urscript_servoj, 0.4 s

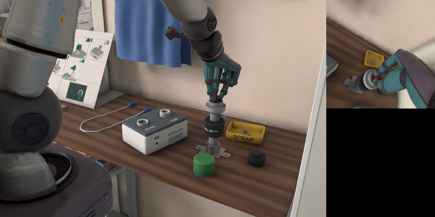R joints 23 22 10 109 -5 12 0, 557 -112 178, 0 -1 -100, 98 -19 0, 6, tips 16 32 125, 24 51 126, 6 55 124, -10 43 56, -22 42 51. Torso joints 677. Base. Camera -189 -396 489, 78 47 -41, 51 -86 -1
servoj([0.4098, 0.3913, 0.1692, 1.9060, -0.0932, 0.2014, 0.0025])
rq_move(239)
set_thumb([0.016, 0.032, 0.125])
set_index([0.024, 0.051, 0.126])
set_middle([0.006, 0.055, 0.124])
set_ring([-0.010, 0.043, 0.056])
set_little([-0.022, 0.042, 0.051])
set_torso([0.677])
set_base([0.000, 0.000, 0.0000])

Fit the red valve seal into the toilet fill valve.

servoj([0.4088, 0.3936, 0.1674, 1.9073, -0.0939, 0.2008, 0.0032])
rq_move(177)
set_thumb([0.015, 0.026, 0.124])
set_index([0.023, 0.072, 0.125])
set_middle([0.006, 0.067, 0.125])
set_ring([-0.010, 0.041, 0.063])
set_little([-0.021, 0.039, 0.058])
